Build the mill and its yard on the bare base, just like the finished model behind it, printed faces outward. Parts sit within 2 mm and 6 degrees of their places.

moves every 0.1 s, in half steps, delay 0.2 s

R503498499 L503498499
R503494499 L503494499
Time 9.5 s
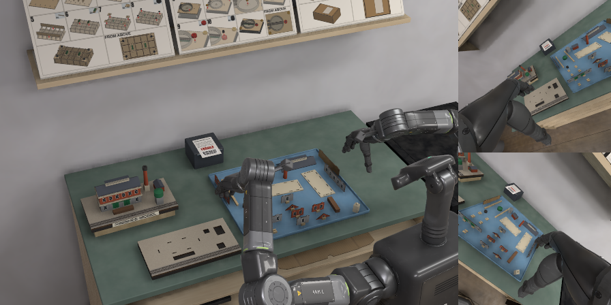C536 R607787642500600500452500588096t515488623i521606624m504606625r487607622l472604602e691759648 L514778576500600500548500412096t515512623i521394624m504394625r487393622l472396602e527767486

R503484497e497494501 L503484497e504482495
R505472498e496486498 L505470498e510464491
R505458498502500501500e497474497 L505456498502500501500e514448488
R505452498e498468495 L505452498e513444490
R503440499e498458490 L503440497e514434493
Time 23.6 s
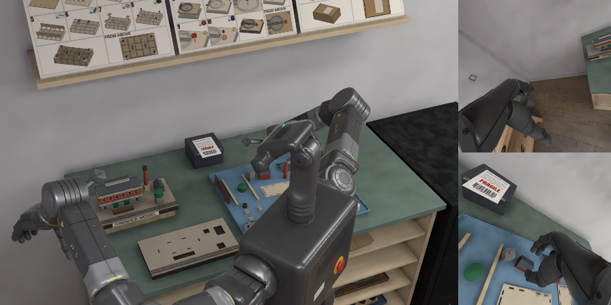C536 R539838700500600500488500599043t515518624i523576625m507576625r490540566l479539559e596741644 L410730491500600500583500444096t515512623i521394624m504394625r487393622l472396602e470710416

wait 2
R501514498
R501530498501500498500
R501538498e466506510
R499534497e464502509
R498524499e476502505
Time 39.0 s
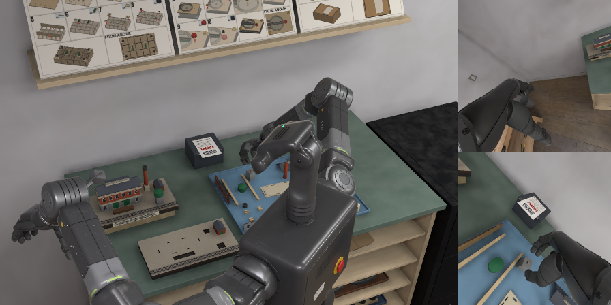C536 R526840697500600500441501580038t515520624i524573625m506573626r491540566l479539559e582735646 L410730491500600500583500444096t515512623i521394624m504394625r487393622l472396602e470710416

R501516498
R501508498
hold
hold
hold
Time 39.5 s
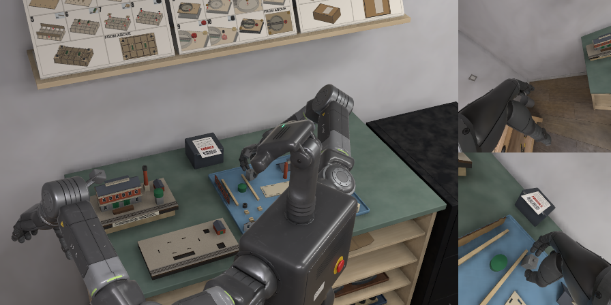C536 R526845697500600500440500580038t515520624i524573625m506573626r491540566l479539559e583739646 L410730491500600500583500444096t515512623i521394624m504394625r487393622l472396602e470710416

Rt500505500i500496500m500494499
hold
Rt500505500
Rt500504500i500497500m500496500
Rt500504500i500497500m500496500
Rt500504500i500497500
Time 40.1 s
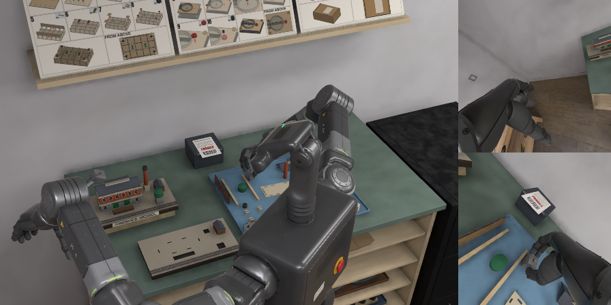C536 R526845697500600500440500580027t515526624i523569625m506567625r491540566l479539559e584739646 L410730491500600500583500444096t515512623i521394624m504394625r487393622l472396602e470710416

Rt500504500i500497500m500496500
Rt500499500i500497500m500501500
R500496500t500499500i500496500
R500492500t500503499i500501500m500499499
R498484499t501510498i500500499m500496499r499500499l500501499
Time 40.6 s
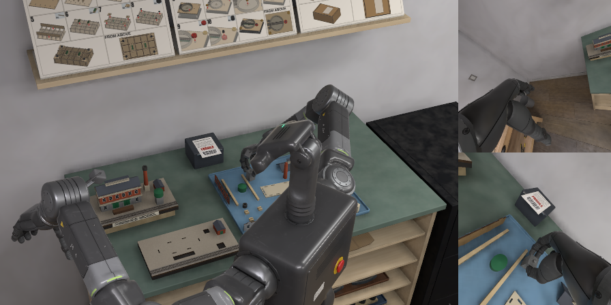C536 R526845697500600500440500580023t515527625i524565625m506565625r491540566l479539559e584739646 L410730491500600500583500444096t515512623i521394624m504394625r487393622l472396602e470710416

R499476497t501514496i499498499m500494498r500500497l500500497
R499468497t501512497i499495499l501500497
R501466498m500493498r500500497l501500497
R502472501t500509498r500500497l501501497
hold
